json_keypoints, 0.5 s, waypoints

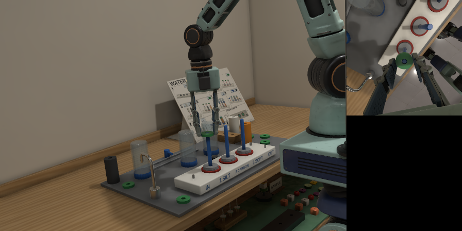R 376 120 1042, 0 0 -100, -65 -76 0, 38. Base. Camera -394 953 1353, 72 -66 -22, -69 -72 -11
{"arm": {"points": [375.0, 120.3, 1162.5, 394.6, 142.5, 1042.6, 356.5, 98.3, 1042.4]}, "base": [0.0, 0.0, 0.000]}

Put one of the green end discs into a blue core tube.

{"arm": {"points": [375.2, 120.4, 1087.4, 391.0, 138.6, 967.3, 359.1, 101.7, 967.4]}, "base": [-0.2, 0.0, 0.000]}
